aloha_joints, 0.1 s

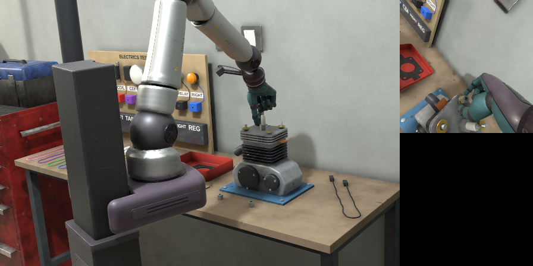R joints -22 22 -4 105 31 21 -43, 532 204 1016, -1 -2 -100, 82 57 -2, 15, tips 15 26 124, 15 68 126, 6 43 74, -10 40 66, -22 39 59. Torso joints 696. Base. Camera -523 -1169 1451, 50 82 -26, 84 -54 -7
[-0.380, 0.381, -0.071, 1.837, 0.548, 0.362, -0.750, 0.15, 0.015, 0.026, 0.124, 0.015, 0.068, 0.126, 0.006, 0.043, 0.074, -0.010, 0.040, 0.066, -0.022, 0.039, 0.059, 0.696, 0.000, 0.000, 0.000]

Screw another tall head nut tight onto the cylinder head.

[-0.075, 0.468, 0.189, 1.712, 0.684, 0.637, -1.345, 0.16, 0.015, 0.026, 0.124, 0.015, 0.068, 0.126, 0.006, 0.043, 0.073, -0.010, 0.040, 0.066, -0.021, 0.039, 0.059, 0.696, 0.000, 0.000, 0.000]
